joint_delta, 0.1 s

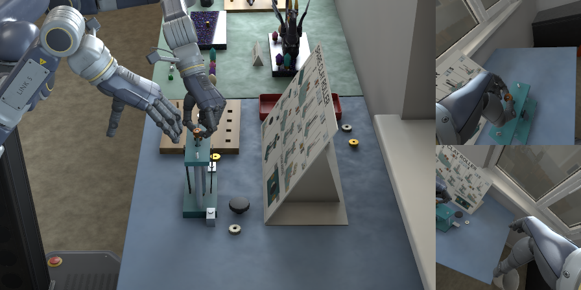R joints 93 94 -40 90 95 -103 1, 361 -471 386, 0 0 -100, 100 0 0, 96, tips 15 -12 123, 21 106 124, 4 106 125, -13 107 122, -28 104 102. L joints 1 92 -87 83 76 -56 47, 441 -192 190, -17 -18 -97, -72 70 -1, 7, tips 18 -31 106, 18 -61 108, 6 -44 67, -10 -41 59, -21 -40 53. Torso joints 543. Base. Camera 531 -1569 1100, -3 83 -56, 100 1 -3

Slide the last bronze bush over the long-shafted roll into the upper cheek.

R501497499503499501500500 L501488480503485520509497t500499499i500505498m500500500r500500500l501500500 T502 B500500500
